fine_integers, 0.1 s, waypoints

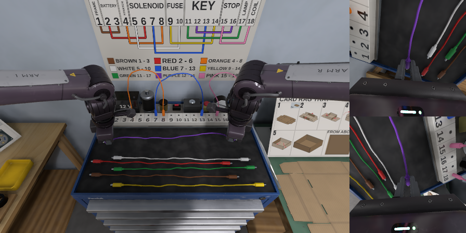R 525 -207 78, 17 -10 -98, 94 -29 19, 11. L 529 253 53, 10 18 -98, -96 -23 -14, 11. Base. Head 0 46. Camera 138 1 584, 70 0 -72, 0 -100 0
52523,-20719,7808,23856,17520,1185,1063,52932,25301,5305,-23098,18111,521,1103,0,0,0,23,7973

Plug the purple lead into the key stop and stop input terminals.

52801,-20855,8140,24057,17338,1507,3,52939,25267,6170,-23711,17671,-538,0,-45,-43,-2,28,7970
